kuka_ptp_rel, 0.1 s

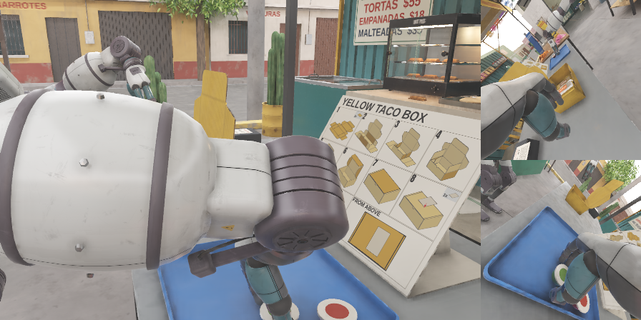R joints 57 66 -33 64 111 -78 -108, 659 -652 27, 21 -2 -98, 10 100 0, 68, tips 21 13 153, 30 102 155, 6 102 154. L joints 41 43 -4 117 83 -87 -54, 604 260 165, 22 -10 -97, -11 99 -13, 49, tips 21 -24 153, 29 -93 155, 6 -94 154. Torso joints 460. Base. Camera 465 -1042 374, 33 90 -28, 94 -35 0

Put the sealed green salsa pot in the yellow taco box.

R: GRIP(65.5)
R: SET_thumb({thumb_x 0.0, thumb_y 2.6, thumb_z 0.0})
R: SET_index({index_x 0.0, index_y -1.7, index_z 0.0})
R: SET_middle({middle_x 0.0, middle_y -2.0, middle_z 0.0})
L: GRIP(49.8)
